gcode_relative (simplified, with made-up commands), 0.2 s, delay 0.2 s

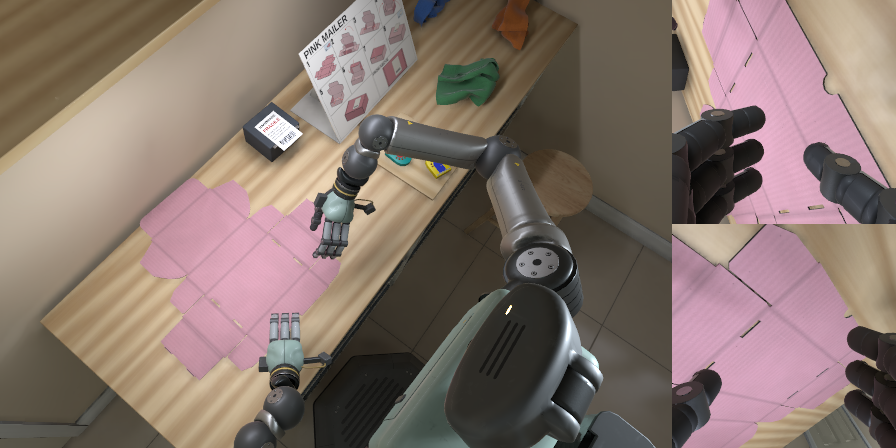R 485 -148 934, -4 57 -82, -80 48 37, 80, tips 0 -50 145, 23 48 146, 0 47 146, -23 47 146. L 402 61 911, 54 -55 -64, -44 47 -77, 25, tips 0 22 145, 23 -21 146, 0 -21 146, -23 -21 146. Base. Camera 214 185 1999, 23 -33 -91, -75 -66 5

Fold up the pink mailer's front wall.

T1 G91 G1 X16.7 Y17.2 Z-2.6 A-5.2 B-2.3 C5.9 S79.9
T2 G91 G1 X-0.1 Y0.3 Z0.1 A0.0 B0.0 C0.0 S24.6
